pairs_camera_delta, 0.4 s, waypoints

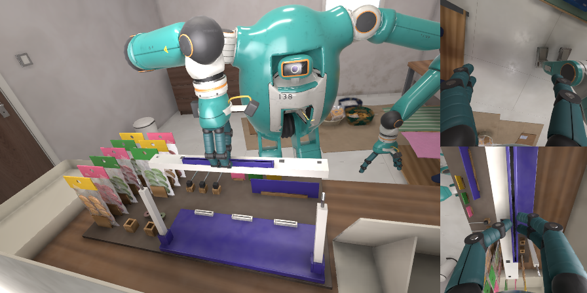R 10 25 480, 17 84 52, -28 55 -79, 6, tips 0 -11 145, 12 12 146, -12 12 146. L 706 94 980, 17 84 52, -98 14 11, 126, tips 0 75 145, 12 -74 147, -12 -74 147. Base. Camera 1298, -18 -84 -52

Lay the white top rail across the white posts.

R: position x=-23 y=+4 z=-71 rotation rx=-0.1 ry=-0.7 rz=+0.2 grip=-6 thumb thumb_x=+0 thumb_y=+23 thumb_z=-13 index index_x=+0 index_y=-21 index_z=-10 middle middle_x=+0 middle_y=-20 middle_z=-9 | L: position x=+0 y=+0 z=+0
